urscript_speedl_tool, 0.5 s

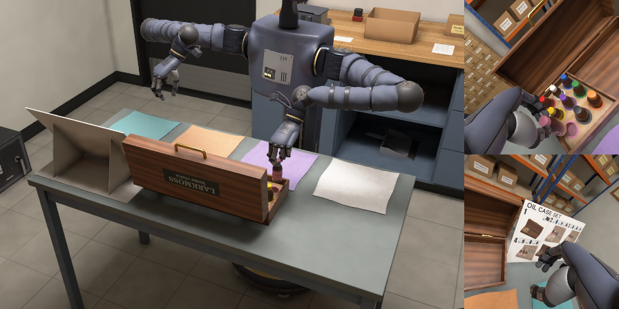R -242 802 1592, 0 100 0, -87 0 -50, 30, tips 15 24 125, 24 70 126, 6 70 126, -10 40 66, -22 39 59. L 138 921 1339, -1 100 0, 63 0 77, 12, tips 15 -33 124, 24 -61 125, 6 -59 125, -10 -43 56, -22 -42 51. Base. Camera 1885, -1 56 83, 100 1 0

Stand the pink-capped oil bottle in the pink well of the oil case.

speedl(in_tool([0.000, 0.000, 0.000, 0.00, 0.00, 0.00]), a=5) # right
rq_move(175) # right
set_thumb([0.000, 0.000, 0.000]) # right
set_index([0.000, 0.000, 0.000]) # right
set_middle([0.000, 0.000, 0.000]) # right
set_ring([0.000, 0.000, 0.000]) # right
set_little([0.000, 0.000, 0.000]) # right
speedl(in_tool([0.022, -0.001, 0.050, -0.01, -0.01, 0.02]), a=5) # left
rq_move(255) # left
set_thumb([0.000, 0.000, 0.000]) # left
set_index([0.000, 0.000, 0.000]) # left
set_middle([0.000, 0.000, 0.000]) # left
set_ring([0.000, 0.000, 0.000]) # left
set_little([0.000, 0.000, 0.000]) # left
set_base([0.000, 0.000, 0.000])
